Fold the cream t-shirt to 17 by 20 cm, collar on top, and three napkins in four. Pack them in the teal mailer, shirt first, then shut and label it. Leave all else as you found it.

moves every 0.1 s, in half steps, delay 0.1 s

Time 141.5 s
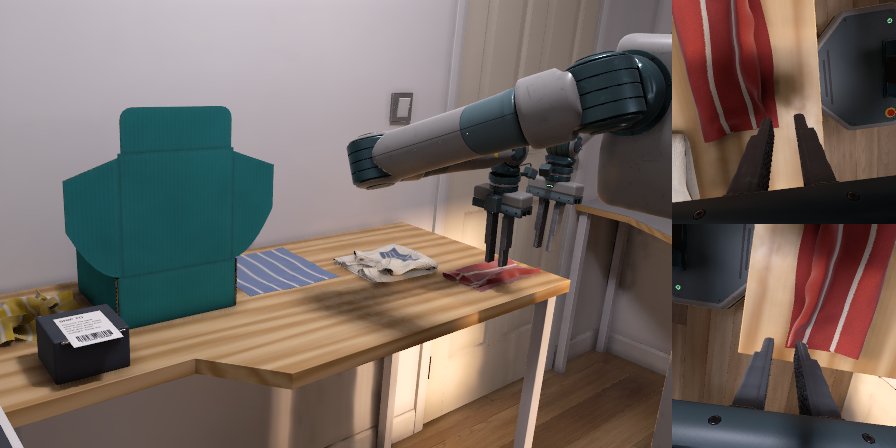C516 R637620639495600496434500575024e702520690 L599620605504600504566500425025e522556561

hold
hold
hold
L498498499
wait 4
R500498500501492498500 L496494505498490499500
R500498500503480499500e490490502 L490490513496480498500
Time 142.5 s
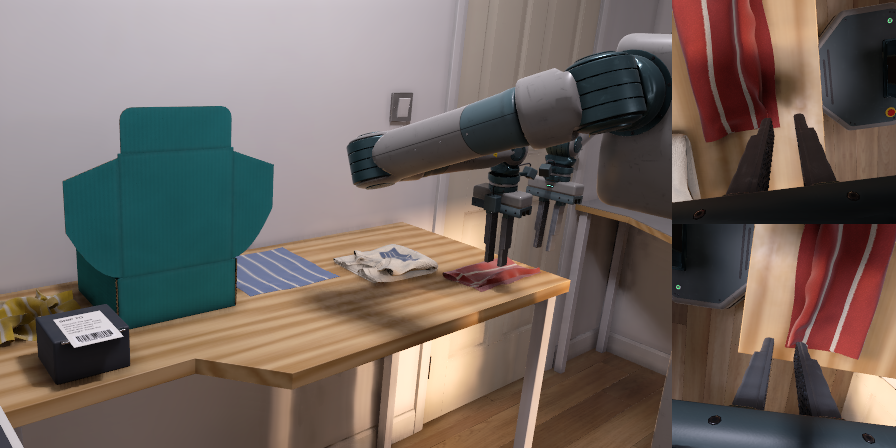C516 R637620639495600496434500575024e702520690 L598620605504600504566500425025e522556561

R499500502503468499500 L484484521495470498500
R499500502502460501500 L481482529493462497500
R498500504502456501500e488482501 L481480533493458497500
R498500504502456501504 L483480538493454497503
R498502504504454500500 L485482539493454497500
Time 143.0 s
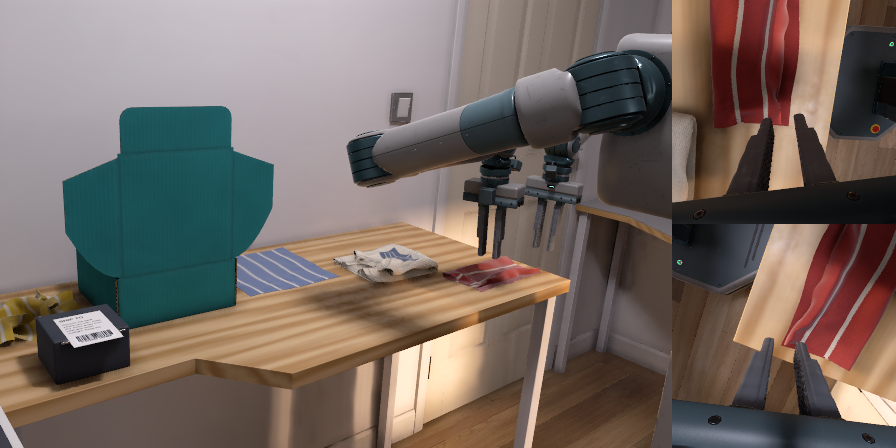C516 R637620640496600496418499558024e700518690 L595617611506600501581496442025e522555562

R498502504504454500500e489502500 L486484542493454497500
R499504502504454500500e498514499 L490486542495454498500e508492517
R499504502503454499500 L492486542495454498500e511494520
R499504502502454501500 L494488543495454498500
R497504503502454501500 L495490546493454497500
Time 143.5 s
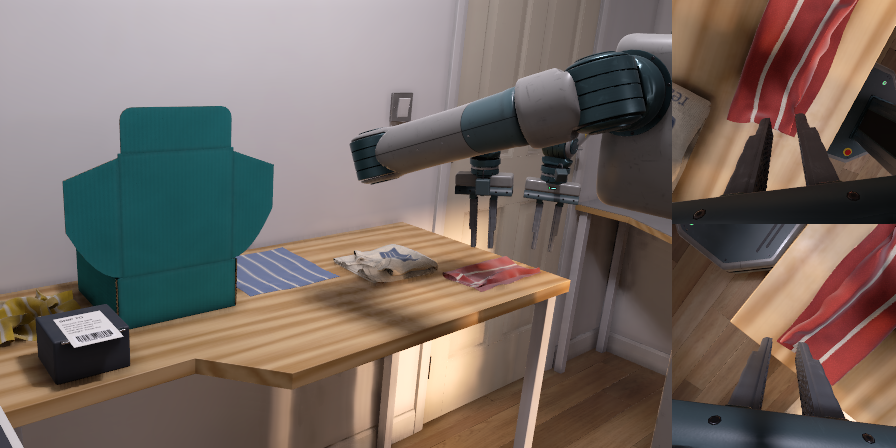C516 R637621641498600497404498528028e699518690 L593614620508600498596492472028e524554565

R495504502502456501500 L497494545493454497500
R497506503503456499506 L499496546492456499507
R497508501503454499500e489508500 L502498549491456500500
R497510501502454501500e501520498 L509498552490456502500
R497512501502454501500 L514498557488456503500
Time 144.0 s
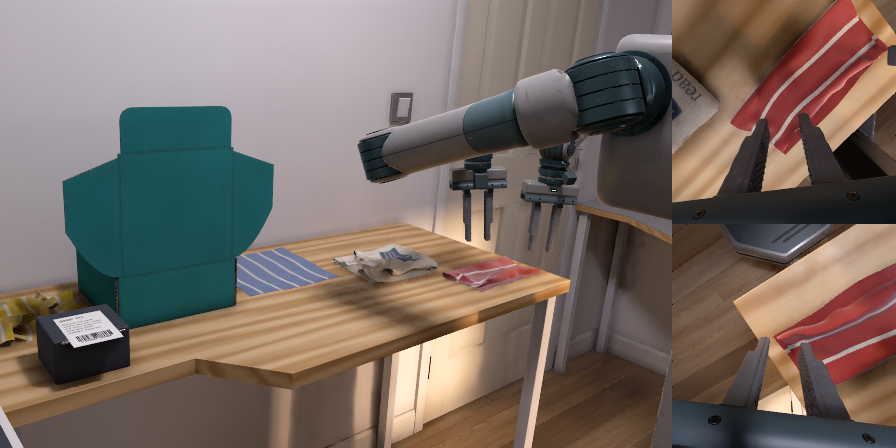C516 R636623642498600498400498497034e697517690 L592614630511599494599490504035e528554570

R497514503502454501500 L521500560488456503500
R495518502502454501500 L526500564488454503500
R496518500502454501500 L531502568489454504500
R496520500502456501500e496516500 L535502573489454504500
R497522501502456501500e500522500 L539504574490456502500
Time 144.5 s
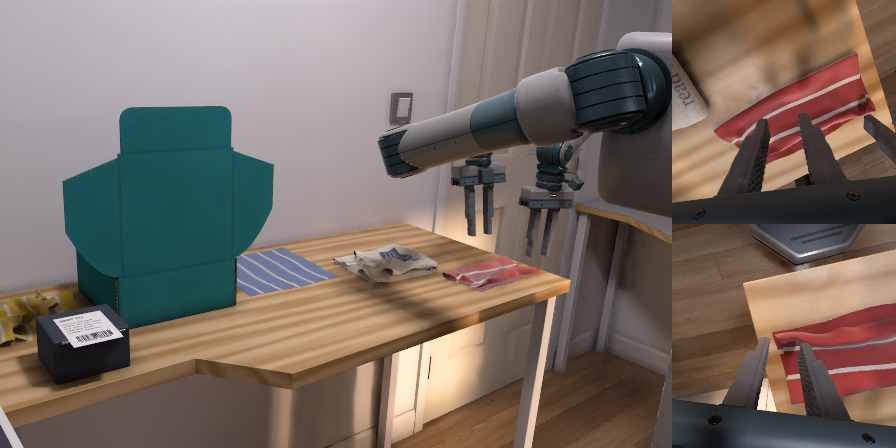C516 R635627643498600498406498465034e696520690 L597614643511599488593493536035e539553581

R497524503502456501500e498524499 L545504577490456502500
R497524501502456501500 L545506575490458502500
R496518500502462501500 L541506566492464503500
R496514498502470501500 L533504550495472502500
R496508498500482500500 L520502529497482501500
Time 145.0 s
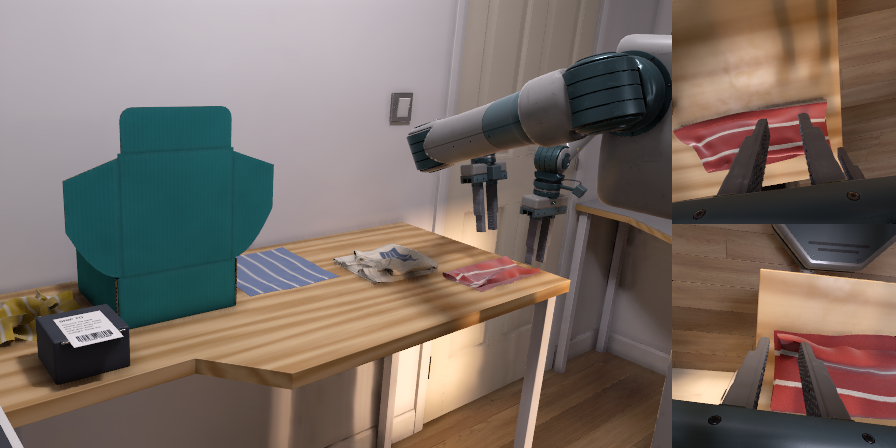C516 R635631644498600498421498439034e695523690 L606616658514598484579499561035e555552593

L510500513
hold
hold
L501498498502500501500
hold
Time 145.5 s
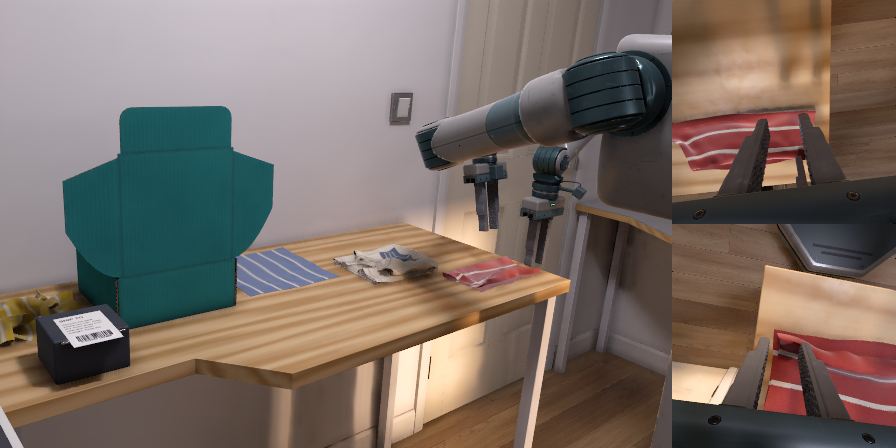C516 R634632644498600498425497434034e694524690 L607616661515598484575500566035e560551596

R502504496502500501504
R500518496501500503500
R500528496
R500532496
R500526496
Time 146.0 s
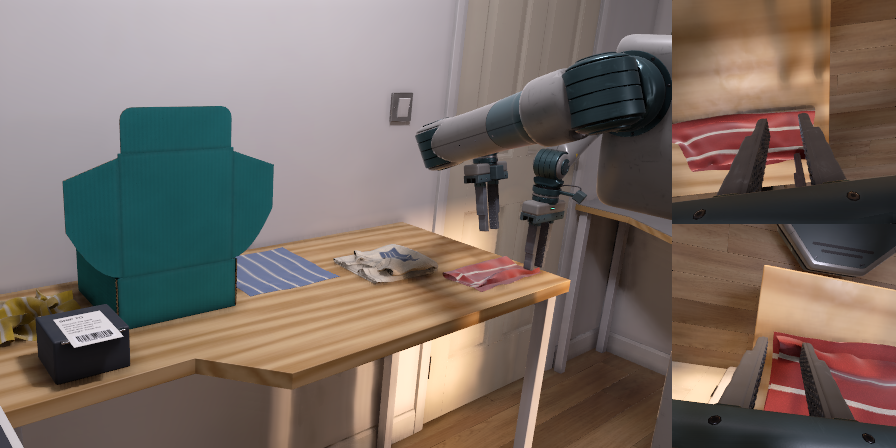C516 R634635644497600498424497435038e694525690 L607616661514598484576500566035e560551596

hold
hold
hold
hold
R499506497500500500497
R498506495500500500493
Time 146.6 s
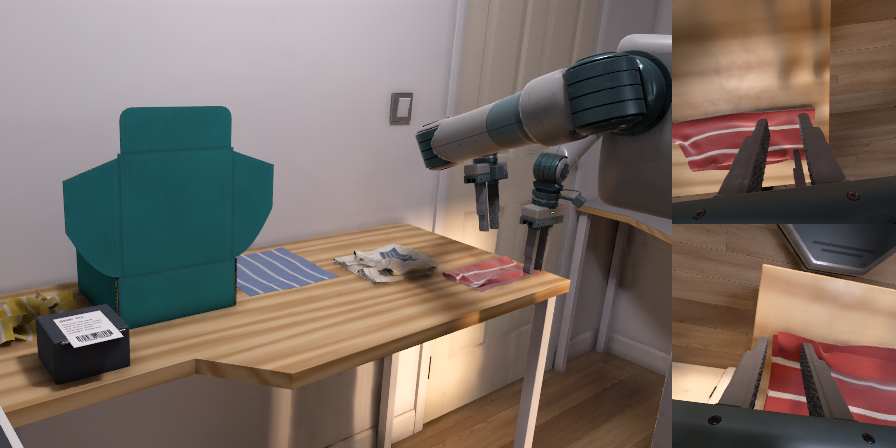C516 R634637644497600498425497434038e694527689 L607616661514598484576500566035e560551596

hold
R498506495501500498496
R498506495
R498506495501500498497
R498506495
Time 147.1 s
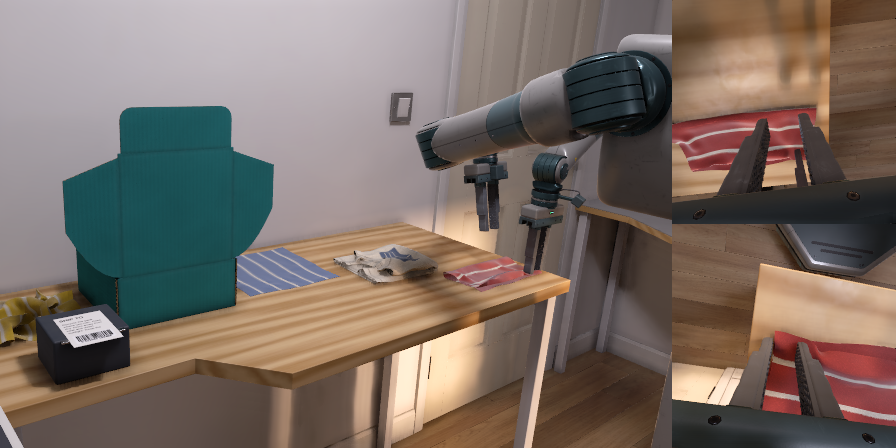C516 R634637643497600498425497434027e693528689 L608616661514598484576500566035e560551596

R498506495500500500496
R498506495
R498506495500500500497
R498506495
R498506495503500499497
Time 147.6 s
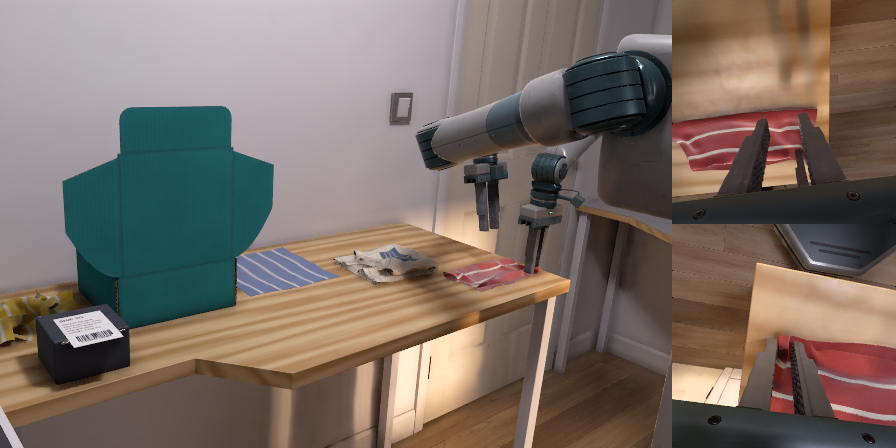C516 R633637643497600497425496434017e693528689 L608616661514598484576500566035e560551596

R498506495
R498506495503500499496
R498506495
R498506495500500500497
R496506494
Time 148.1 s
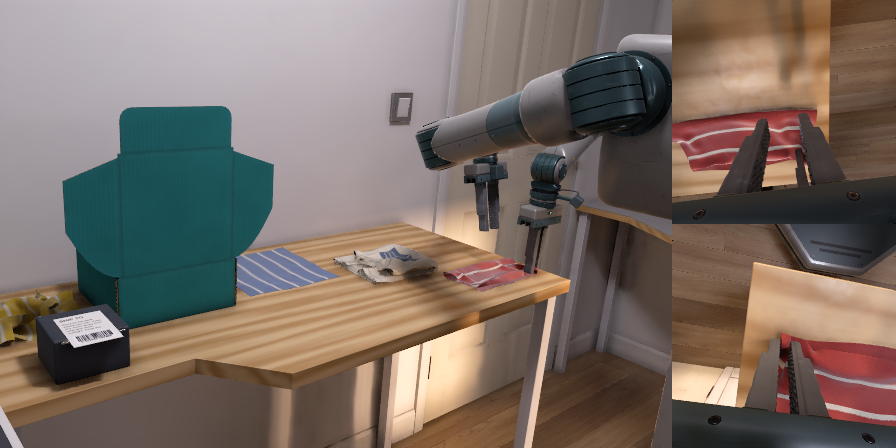C516 R632637642497600498425497434011e691528689 L607616661514598484576500566035e560551596

hold
R496506494
hold
hold
hold
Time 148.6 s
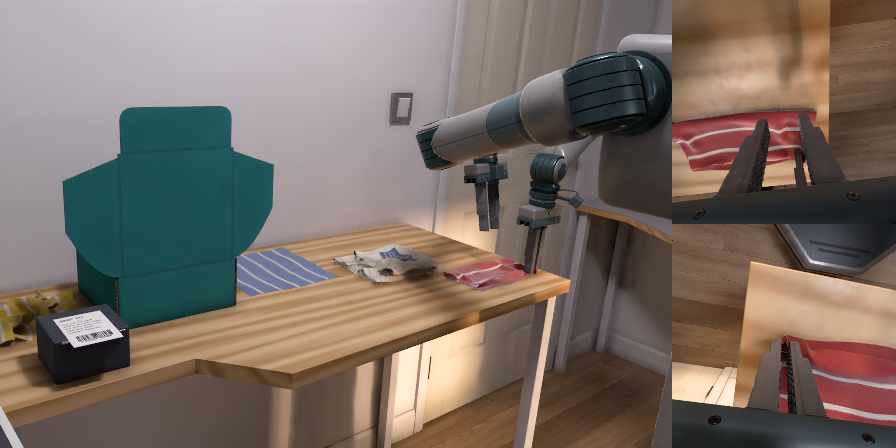C516 R632637642497600498425497434008e691528689 L608616661514598484576500566035e560551596

R500506496
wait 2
R500504496505500502500 L510504498501500503500
R502502495510502507500 L523510497504500506500
R502498495517502512500 L536520498506500507500
R504496495521502516500e504522495 L543526497507500510500
R504494495525500518495 L541532496509500510500
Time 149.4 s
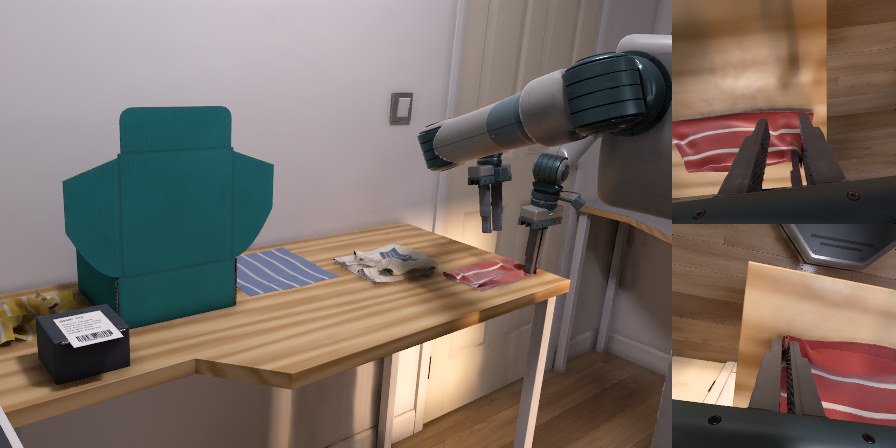C516 R632637641494600502425497434007e691530689 L610618662512598486576500566035e562552596

R502492496527500519500e514542493 L537536497508500512500
R499492497527500519500e523560488 L532538497509500510500
R498492499525500518500 L527540494509500510500
R497494501519502515500 L522546490
R497494501513500510500 L518548488505500504500
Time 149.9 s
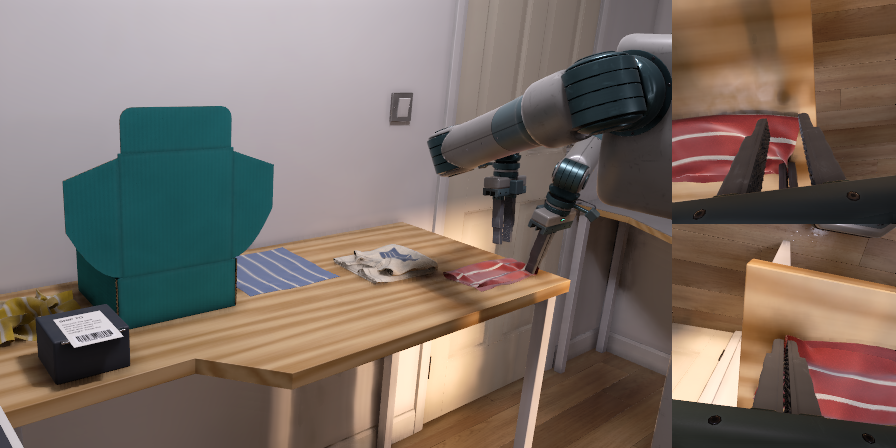C516 R632636641482597519425499434003e694538688 L618625661504599491575503566035e567555597

L513544490
L509538491
L504532495
L502528496
L502524496
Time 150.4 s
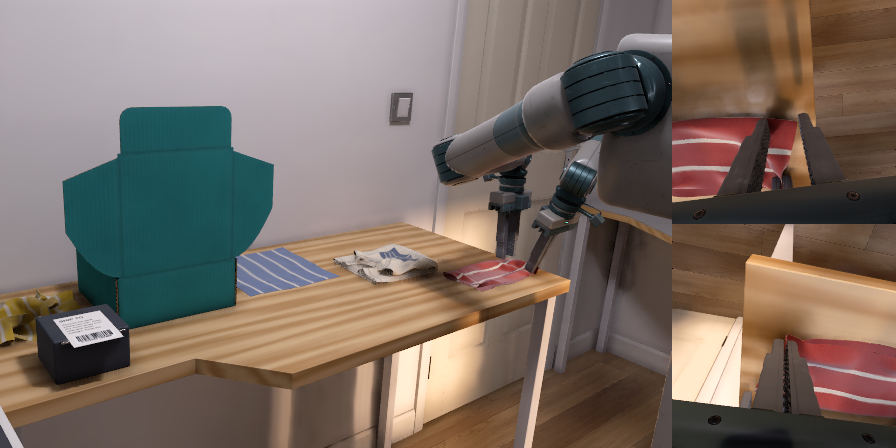C516 R632635642478594525425500434003e695541687 L620634660503600492575503566035e570559596

L500518496
hold
hold
hold
hold
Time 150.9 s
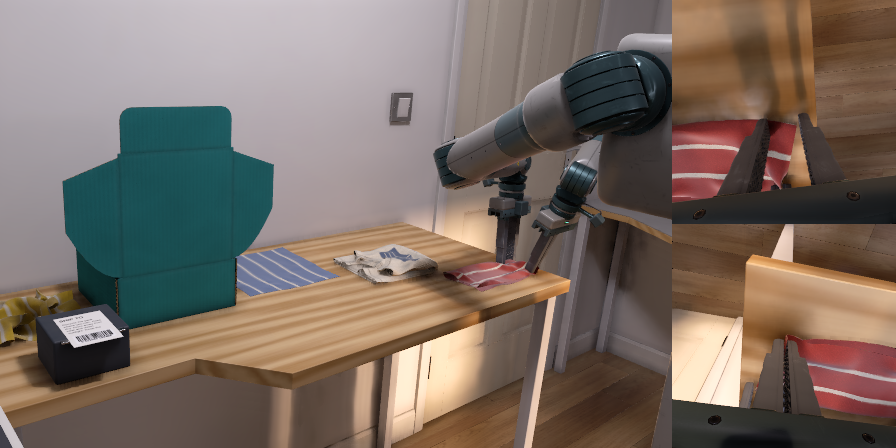C516 R632635642478594525425500434003e695541687 L621637660503600493575503566035e570561595

hold
hold
R498500499
hold
hold
R501498498
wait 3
L497502497499500502495
L496502494
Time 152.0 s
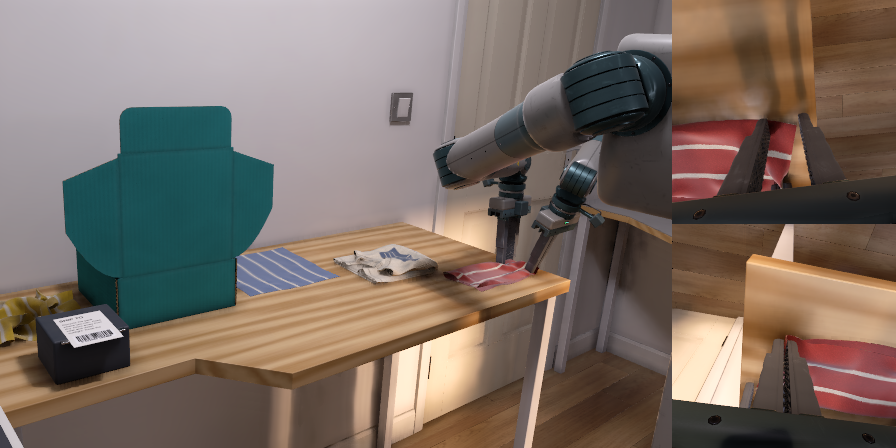C516 R632636642478594525425500434003e695541687 L621637660503600493575502566035e570561595

L494502493499500502496
hold
L492502492500500500495
hold
L492502492500498500497
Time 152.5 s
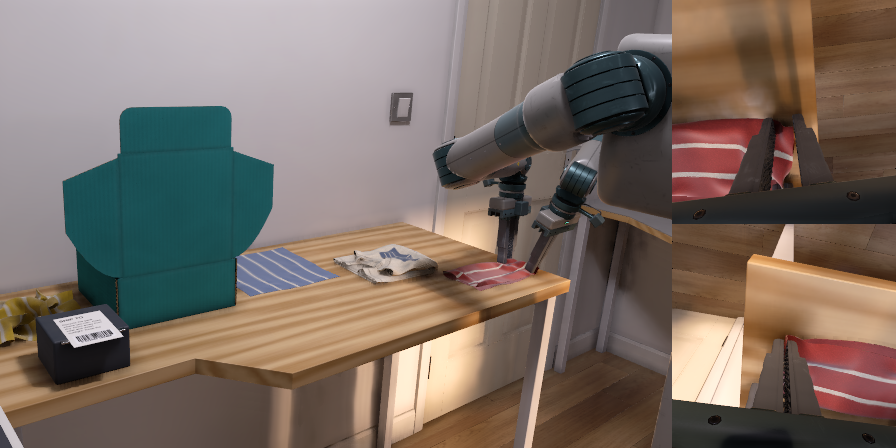C516 R632636642478594525425500434003e695541687 L620637660502600493576503565022e570561595

L494502493
L494502493500500500496
hold
L496502494500500500497
L494502493
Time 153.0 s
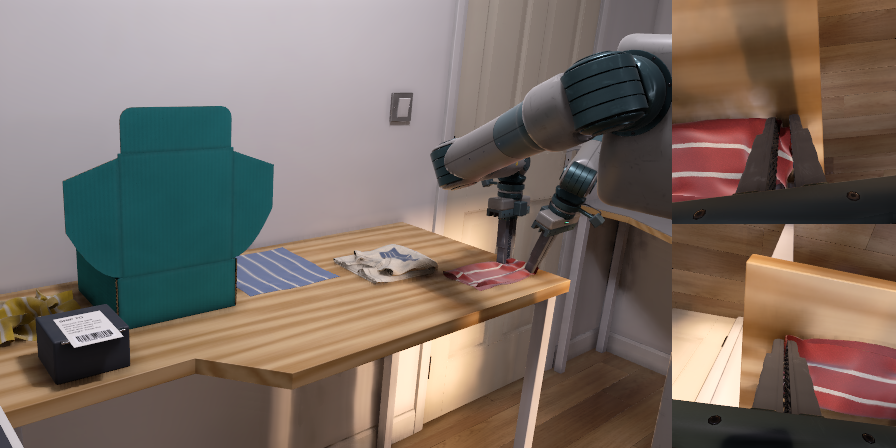C516 R632636642478594525425500434003e695541687 L619637659502600493575503566014e569561595

L494502493500500500497
hold
L494502493
L494502493
L492502492
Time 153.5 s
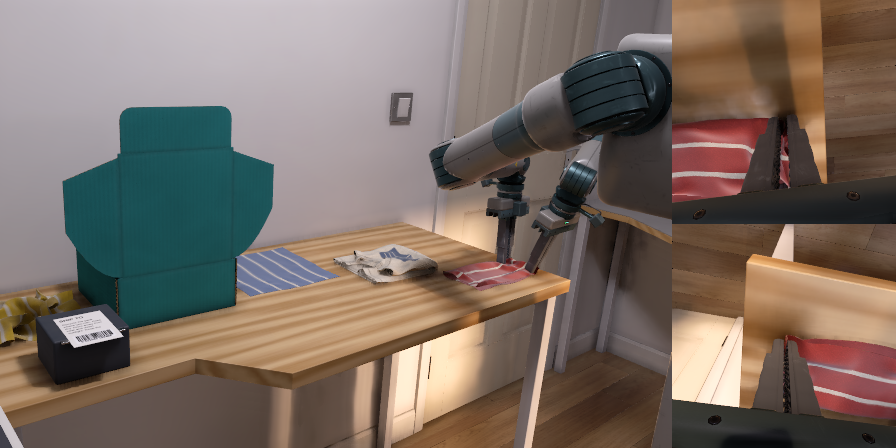C516 R632636642478594525425500434003e695541687 L619637659502600493576503565009e568561594

hold
hold
hold
hold
R497486497502502496500 L496488494502500496500
R492474492506502492500 L493474490504500491500
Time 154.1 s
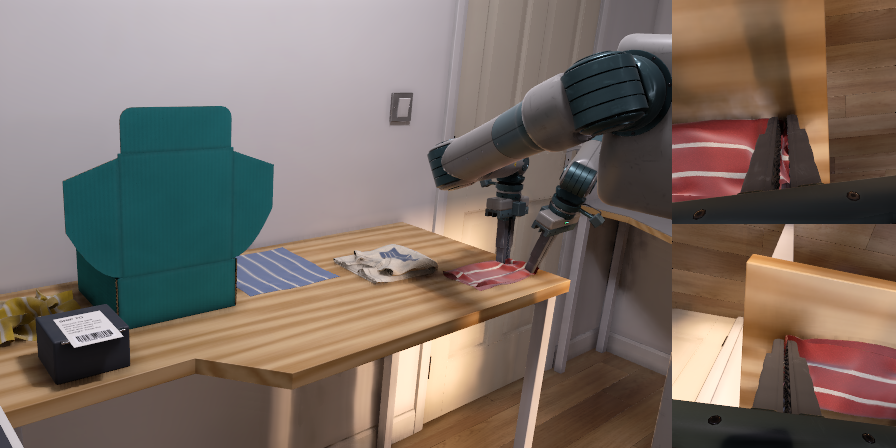C516 R632636642478594525425500434003e695541687 L618637658502600493576503565009e567561594

R486460487508502488500 L486456487506500487495
R478452481509502484500 L478448481507502484495
R474450475510502483500 L471448476510502483500
R468452473510502483500 L468450473510502483500
R466458469510502483500 L466454469510502483500
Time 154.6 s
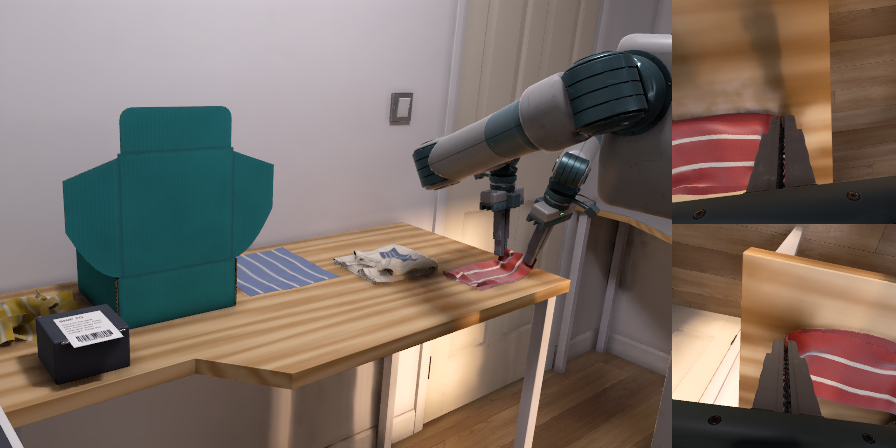C516 R629629640486595529424508435003e682539687 L615630656510599497576494565003e557561589

R462462468509502484500 L462460468507502484500
R459466464509502484500 L458466466507502484500
R457472463509502484500 L457470463507502484500
R454478460507502484500 L455474463507502484500
R453482459507502484500 L454480460509502484500
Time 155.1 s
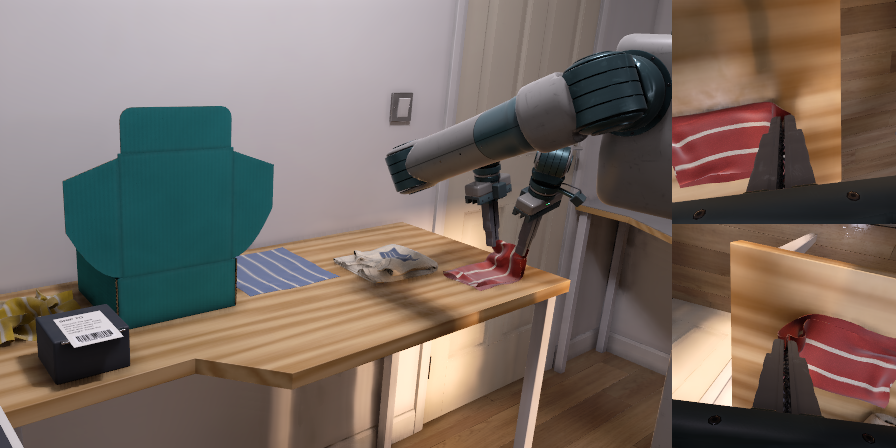C516 R621621634497594535425521437003e660536682 L607622650522598503575481563003e542561579

R453486459507502485500e401490456 L454486460509502484500
R453492459508502486500e397478452 L454490460509502484500
R453498459508502486500e397472447 L452496461507502485500
R452502461508502486500e403476443 L452500461507502485500
R454508460508502486500e407478439 L454508462507502484500
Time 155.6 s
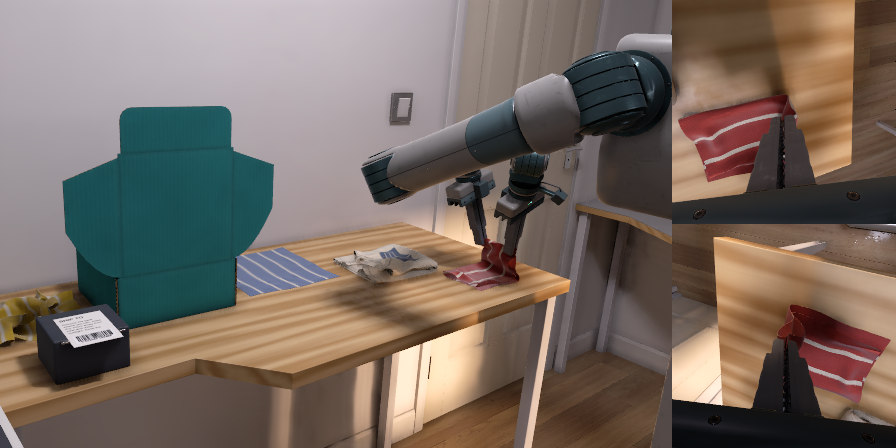C516 R611619626507591540427532440003e639534673 L598620642532594509573469561003e530564565

R454514462508502486500e410478436 L455512463509502484500e466528424
R457520463508502486500e419488435 L456518465509502484500
R459524464507502484500 L459524464509502484500
R462530468507502484500 L460528467509502484500
R465536471507502484500 L465534471510502483500
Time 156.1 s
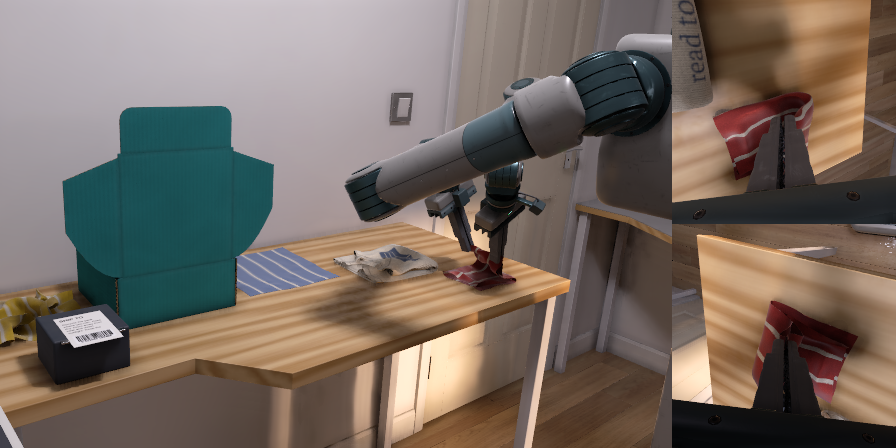C516 R602622618517588545430543443003e621531660 L588623635542590514570458557003e523569550

R470542474509502484500 L469540475510502483500
R475544478509502484500 L473544477510502483500
R481540483508502486500 L481540483509502484500
R490532489507502490500 L488532488508502488500
R496520494 L495520496
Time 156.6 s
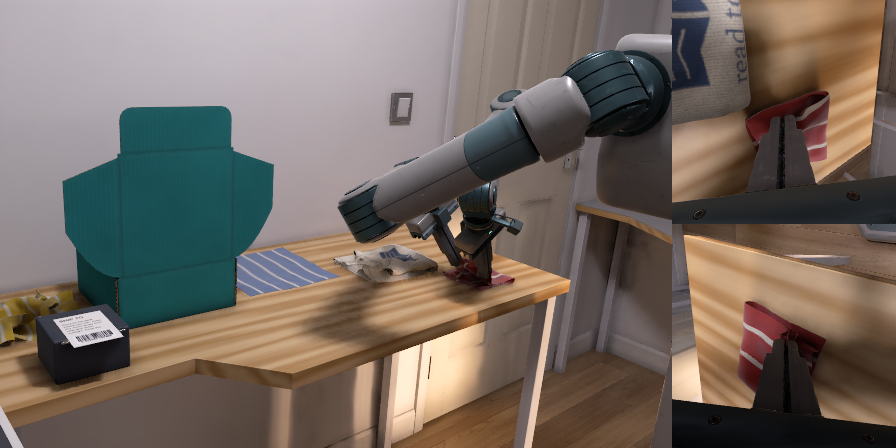C516 R595631613529582550435555447003e611538647 L582631630553583519565446553003e521575536

R499510497 L501510498502500496500
hold
hold
hold
R503498499
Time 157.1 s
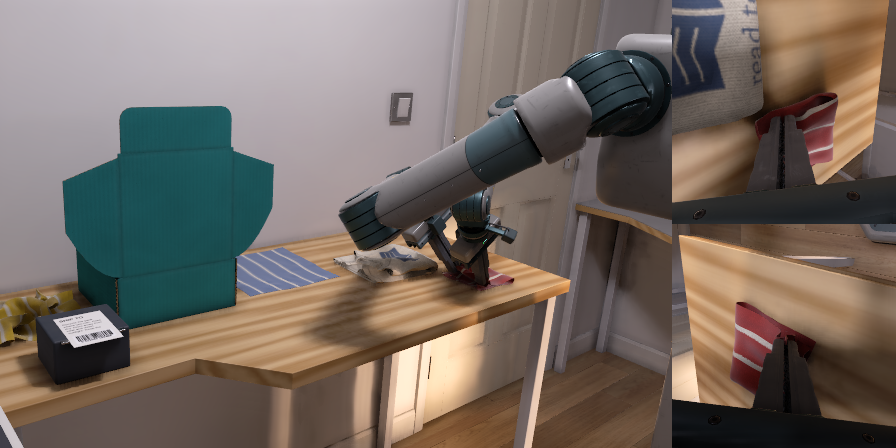C516 R594633613531580551436557448003e610541645 L581633629556580520563443552003e521577534

hold
R504498500 L504498502
R506498501 L505496502
hold
R504498502501500498500
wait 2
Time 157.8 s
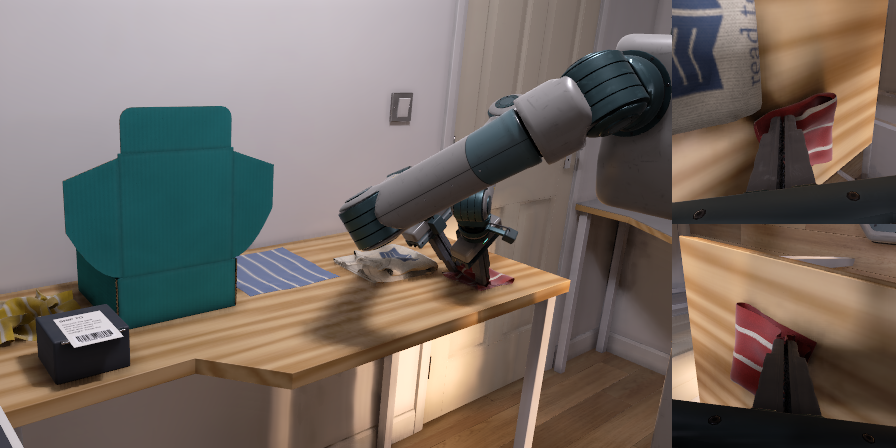C516 R595633613531580551436557448003e610541645 L581633629556580520563443552003e521577534

hold
R502498496494500508510 L501498498494500508509
R498496495486500518519 L498496495486500516519
R492496492480500526500 L495496491480500524500
R491498491475500531504 L491498490475500531504
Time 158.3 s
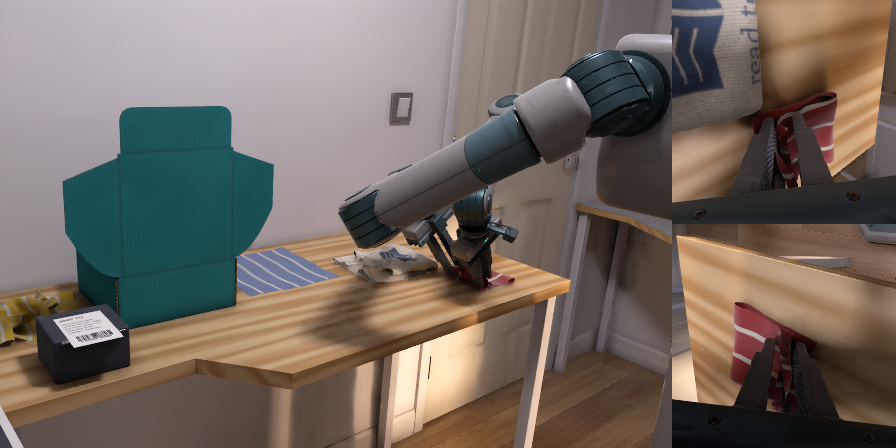C516 R594633612528582549434554447022e611540647 L581633629554583518565446553022e521576536

R490500489475500532500 L488500488474500534500
R488502488474500534500 L486502487472500533500
R487504485472500533500 L484504486472500533500
R485506485472500533500 L484504486472500533500
R480506480472500533500 L480504482474500534500
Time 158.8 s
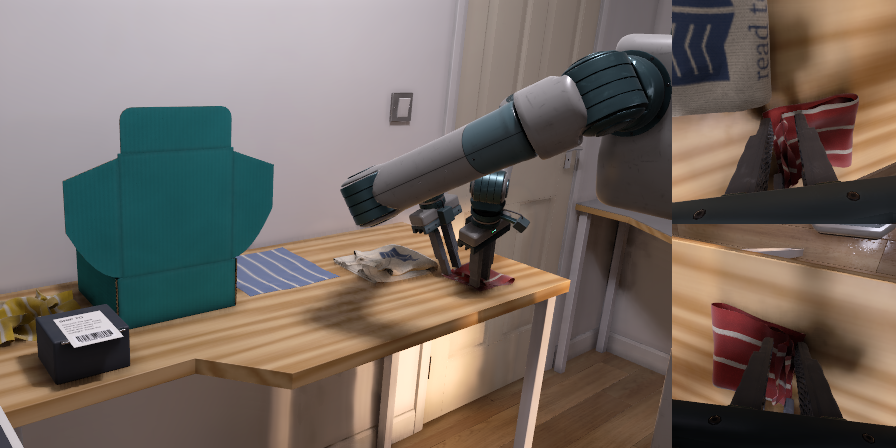C516 R592634611509594533425528440026e621538658 L578634627535594502574471561026e522569548

R477504479475500532500 L477504479475502532500
R472502474480500526500 L472502474479502528500
R470500474486500518500 L470500474485500519500
R470496474491500511500 L470496474491500511500
R470488474 L470488474
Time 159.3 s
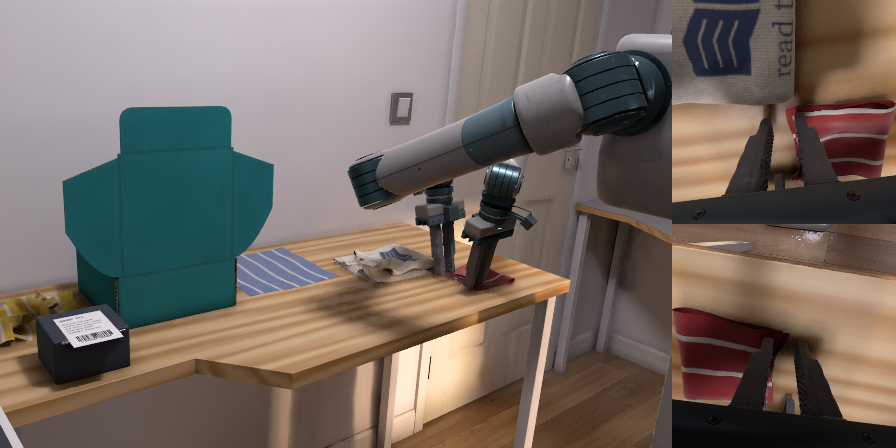C516 R587635606490598518422503437026e630541665 L573635623515598486577497563026e524564557

R475468478 L476468476
R484446482500500500504 L481446483500500500504
R496436489497500497500 L475436491502500501500
R510436493494500495500 L469434501503500503500
R520432496490498493500 L456432506505500504500
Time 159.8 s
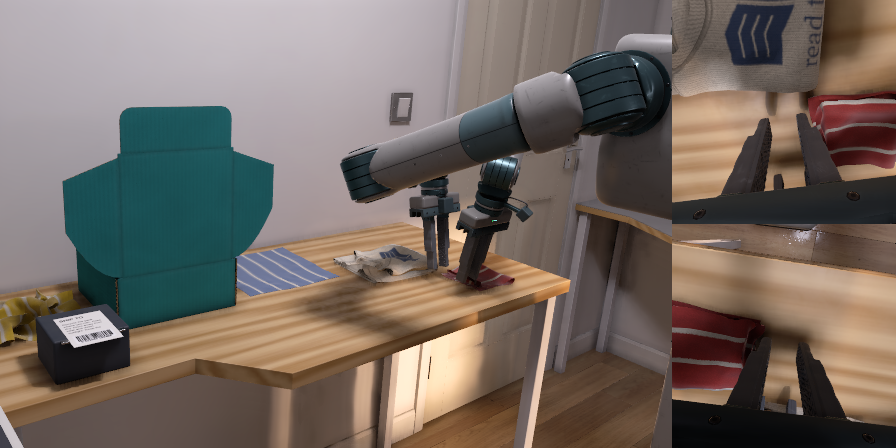C516 R582628602488598515422500437030e627538664 L568628619513598485578500563030e520560554

R525428498488500492500 L446428509506500505500
R525434498489500491500 L449434510506500505500
R521448498491500491500 L460446506505500504500
R514468498 L477466503
hold
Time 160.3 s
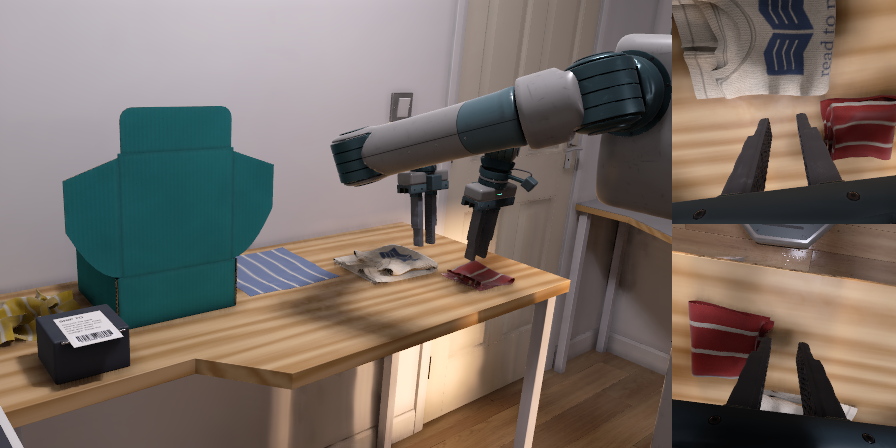C516 R586615602493599508422500437030e631530668 L558615621510599489577500563030e515552552

L497492501
R503496499
hold
hold
B503503500
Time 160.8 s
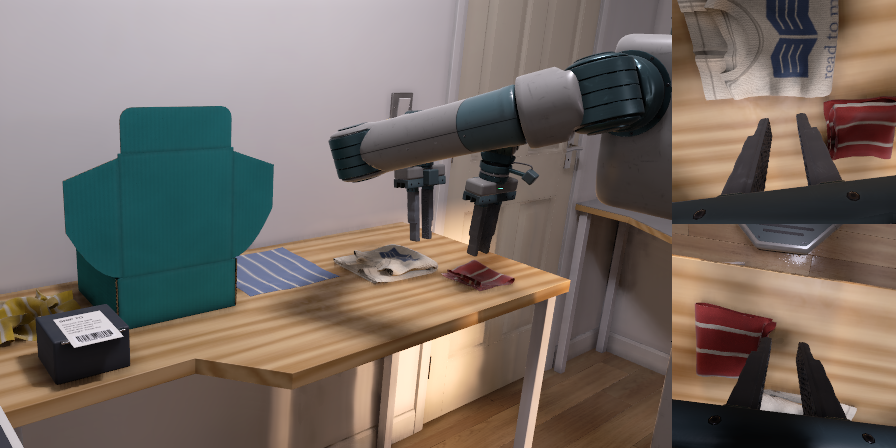C516 R587613602494600507422500437030e631528669 L557613621509599489577500563030e514550552

B512512500
B523523500
B532531500
L490504498501500498500 B536535500
B535534500
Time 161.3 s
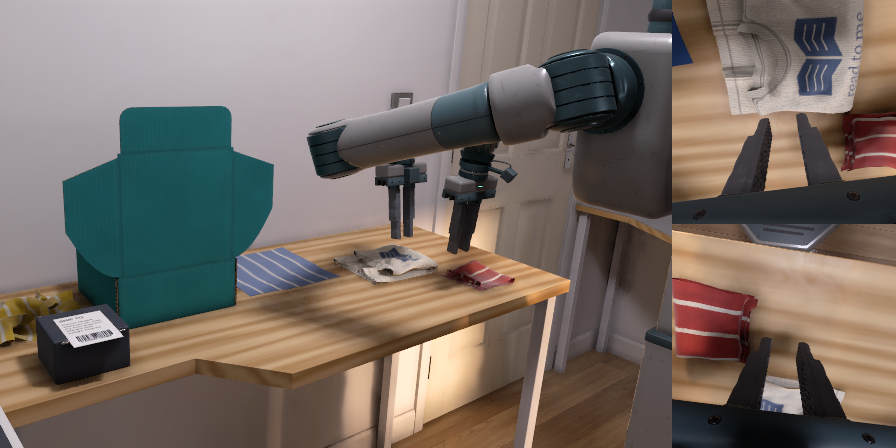C516 R572613603494600507422500437030e619528670 L542613622509599489577500563030e502551553

B528527499
L511492496 B516516499
hold
hold
hold
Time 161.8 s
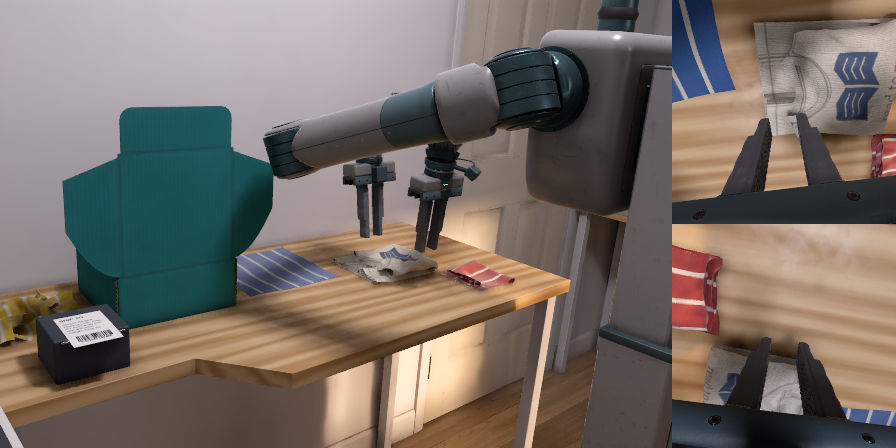C516 R558613604494600507422500437030e602528671 L528613623509599489578500563030e485550554

hold
hold
hold
hold
hold
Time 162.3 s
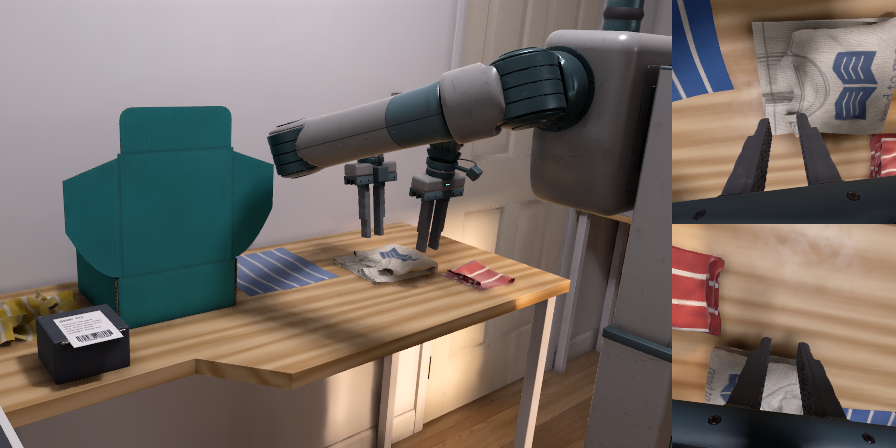C516 R558614604494600507422500437030e603528671 L528613623509599489578500563030e486551554

hold
hold
hold
R500498500500510500500 L494494504502510501500
R499496497497520501500 L488488508502520501500
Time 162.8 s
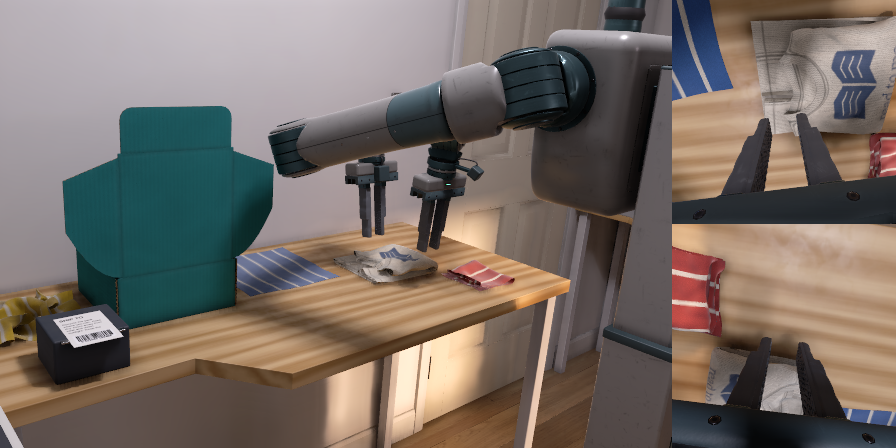C516 R558613604494600507422500437030e603528671 L528613623509599489578500563030e485551554

R496496498497532501500 L480482515504534500500
R496496498497542501500 L476480520504542500500
R494496499497546501500 L474480524506546501500
R492496499497548501500 L472478523506548501500
R489496500497548501500 L472480523506548501500
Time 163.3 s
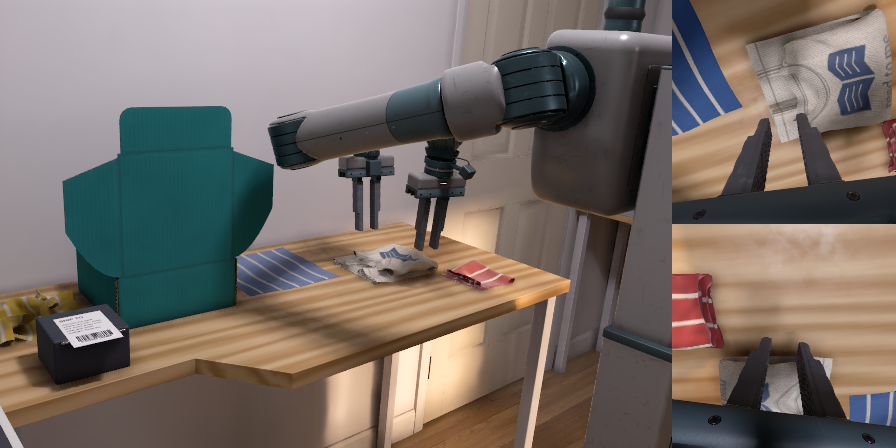C516 R557613604495600507409499458030e603530671 L524610627506599490591498541030e485547556

R489496500497548501500 L472480523506548501500
R487496501497548503500 L474480524508548501500
R485496500495548502500 L474482524508548501500
R485498500495548502500 L473482525507548503500
R484498502497548501500 L475484526505548502500
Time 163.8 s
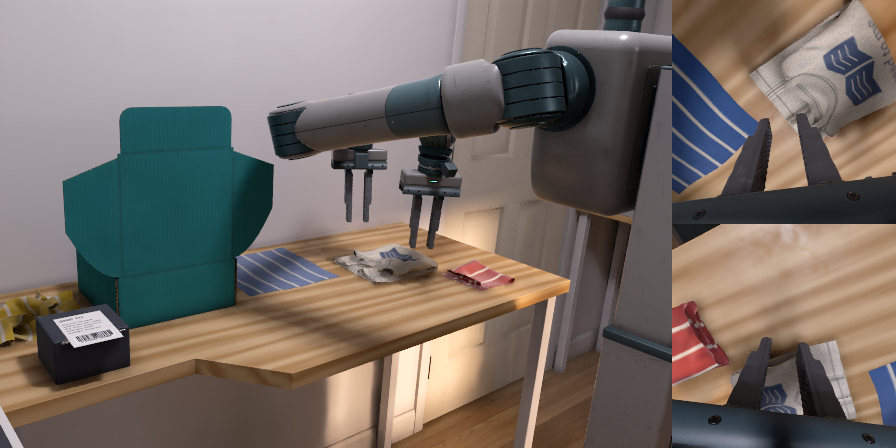C516 R554612604497600505400497491030e603533670 L518606632503600493600497509030e484543557

R484498502497548501500 L477486527506548501500
R481498503497550501500 L478488525506548501500
R482498501497550503500 L476488524506548501500
R480498500497548503500 L476490524506548501500
R480498500497548503500 L478492525506548501500
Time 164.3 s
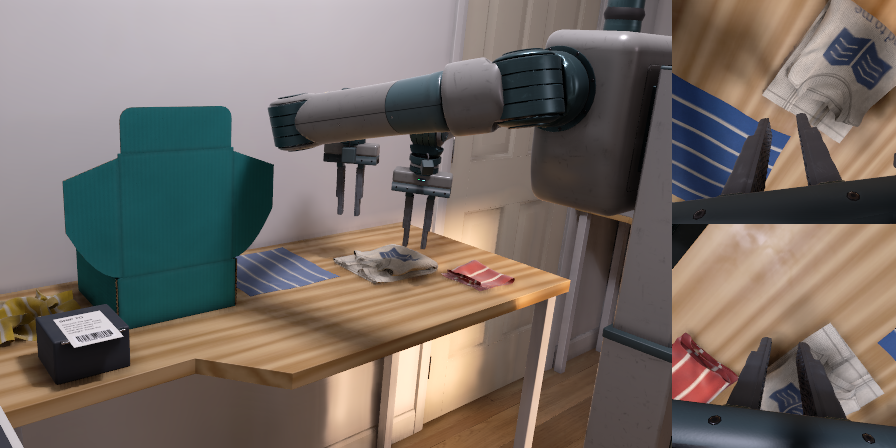C516 R550612605498600504403497526030e602536669 L512604637501600497597498475030e484539559

R479498502497548501500 L480496526506550501500
R479500504497548501500 L480496526505550502500
R477500503497548501504 L480498526504548502504
R474502504497548501500 L479498528504548502500
R472504503498550499500 L481498529501548503500
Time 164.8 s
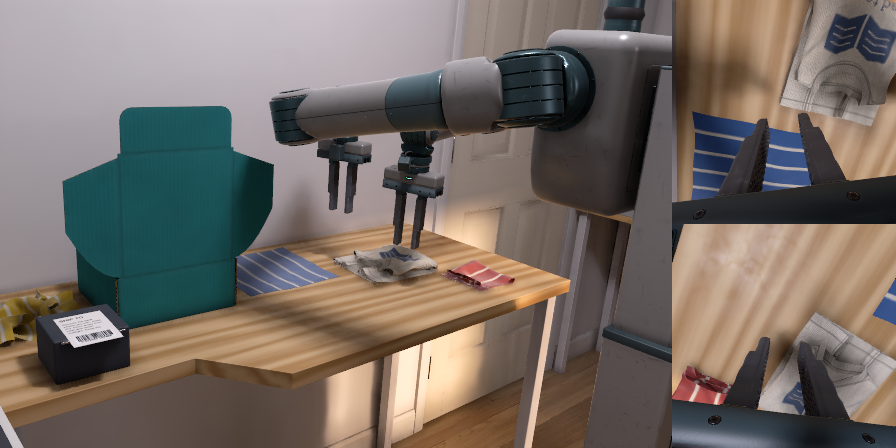C516 R545612605498600502418497557034e602539668 L508604643500600500582500443034e485537560

R470504504500550500500 L481500529501550503500
R467504505500548500500 L481500529501550503500
R464506506499548502500 L481502529501548503500
R464508506499548502500 L482500529501548503500
R463510505499550502500 L482500529501548503500
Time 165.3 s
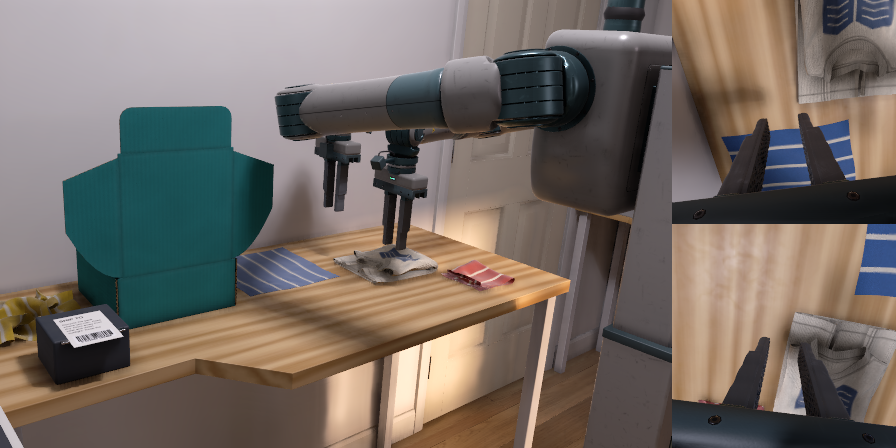C516 R538614606499600502442498581034e599542665 L503604649499600500558501419034e487535564

R462510507499548502500 L482500529501548503500
R459512508499548502500 L482502529501548503500
R459512508498548499500 L485502528501550503500
R462512507498550499500 L486502527501550503500
R462512507499550502500 L487502525501550503500
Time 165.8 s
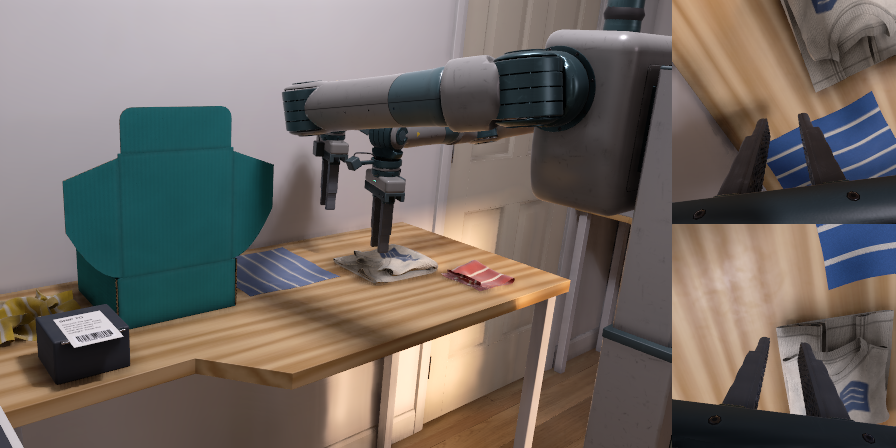C516 R530616608500600501473499596034e596546661 L499605655498600501527502404034e490533569

R464512508499550502500 L488502523502548501500
R465512509499548502500 L488502521502548501500
R468512508499548502500 L488502517501548503500
R467514509499548502500 L489502515501548503500
R465514511499548502500 L489504515499548502500
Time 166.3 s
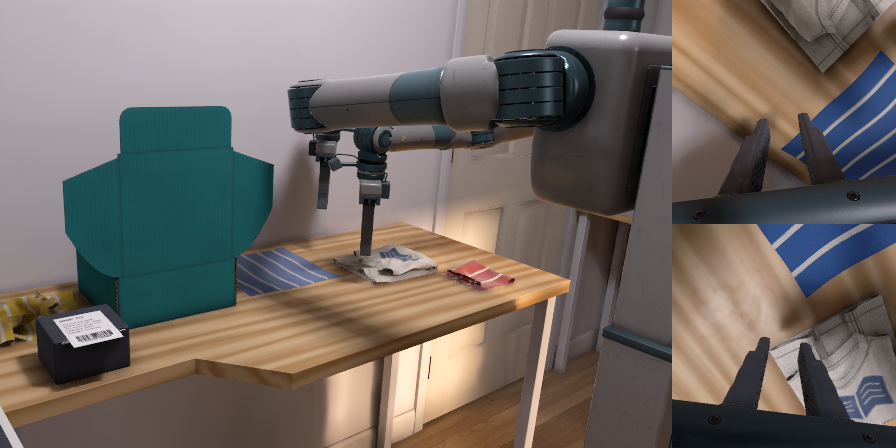C516 R523619610500600500507500600034e593549657 L496606659498600502493502400034e492532572

R463516514500548500500 L491504516499550502500
R461520513500546500500 L489504515499550502500
R462522516500546500500 L489504515499548502500
R463524514499546502500 L490504513499548502500
R463524514501546503500 L490506513499548502500
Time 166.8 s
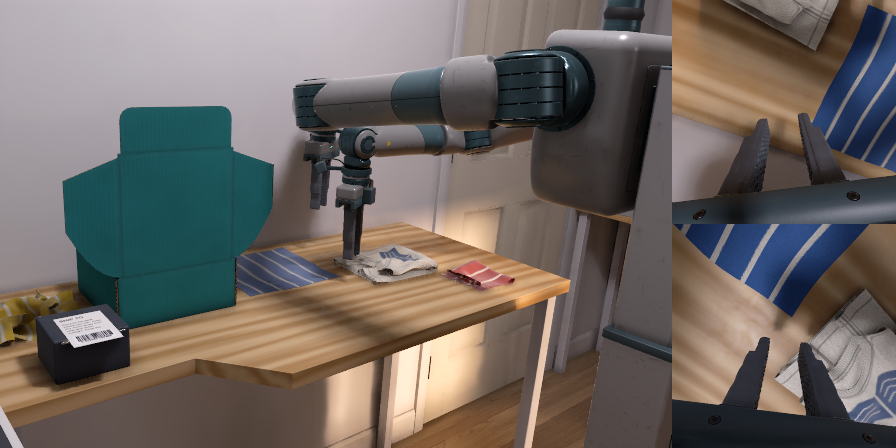C516 R514623612501600499540500592034e590551652 L494607663498600502459501409034e494532575

R465524515501546503500 L491506511499548502500
R467524516501546503500 L493506510501548503500
R469526515499548502500 L495506506501550503500
R471528516499546502500 L498506505499548502500
R476522514499538502500 L499504502499540502500
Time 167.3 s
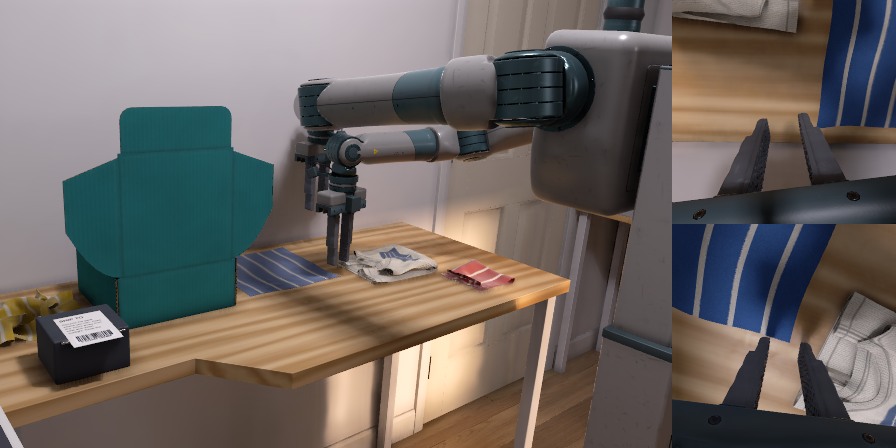C516 R507629616500600499567501574034e587554647 L491609665498600503431501428034e496532578

R483516510501530503500 L502504501499530502500
R490510507 L503500499499518502500
hold
R502500501500504500500 L503498499500504500500
hold
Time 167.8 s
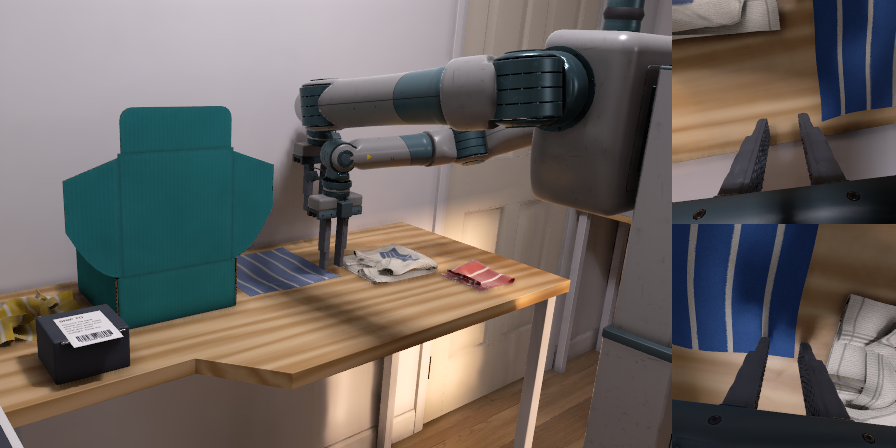C516 R504632617499600499579501562034e585556644 L491610665498600502419500441034e497532579

hold
hold
R503512499
R503524497502498501500
R503532497
R503530497
